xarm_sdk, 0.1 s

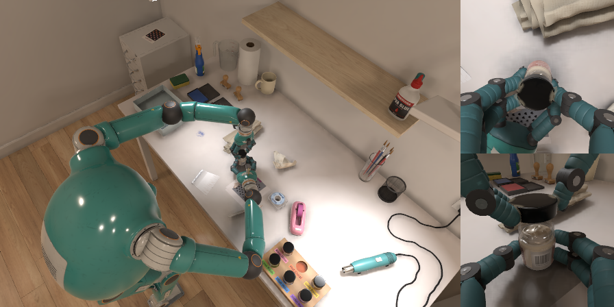R 607 -12 27, 48 83 -27, 87 -50 1, 31, tips 0 -24 145, 12 24 146, -12 24 146. L 612 -5 81, -3 -2 -100, 98 -18 -3, 32, tips 0 25 145, 12 -25 146, -12 -24 146. Base. Camera 7 -601 1305, 38 42 -82, 77 -64 3
right.set_servo_cartesian([606.9, -12.0, 26.7, 177.6, -74.3, 62.2])
right.set_gripper_position(211)
right.move_thumb(0.0, -24.3, 144.6)
right.move_index(11.5, 24.2, 146.5)
right.move_middle(-11.5, 23.9, 146.1)
left.set_servo_cartesian([611.6, -4.5, 80.8, -178.3, 1.7, 79.8])
left.set_gripper_position(217)
left.move_thumb(0.0, 24.9, 144.9)
left.move_index(11.5, -24.7, 146.4)
left.move_middle(-11.5, -24.2, 146.2)
base.move(0.0, 0.0, 0.0)

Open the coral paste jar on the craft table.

right.set_servo_cartesian([606.7, -11.8, 26.4, 177.6, -74.3, 62.2])
right.set_gripper_position(113)
right.move_thumb(0.0, 6.6, 130.2)
right.move_index(11.5, -0.8, 136.9)
right.move_middle(-11.5, -1.2, 137.2)
left.set_servo_cartesian([611.7, -4.4, 83.0, -178.3, 1.7, 79.8])
left.set_gripper_position(117)
left.move_thumb(0.0, -5.7, 130.8)
left.move_index(11.5, 0.6, 137.7)
left.move_middle(-11.5, 3.1, 134.7)
base.move(0.0, -0.1, 0.0)
